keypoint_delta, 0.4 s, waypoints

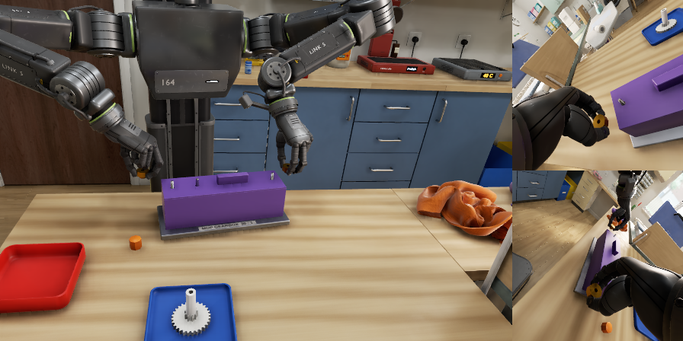R -206 379 680, -1 100 0, 100 1 6, 16, tips 12 26 104, 20 56 105, 5 54 104, -8 36 47, -18 35 43. L 97 379 744, -1 100 0, -57 -1 82, 16, tips 13 -24 104, 20 -53 105, 5 -54 105, -9 -36 47, -18 -35 43. Base. Camera 481, 3 47 88, 100 -7 0

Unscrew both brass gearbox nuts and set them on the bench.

R473578512518501498486500507t503521492i498487496m499491497r500500500l500500500 L515580514507499484499499515t501482494i498511496m500509496r500500500l501501500 B500500500
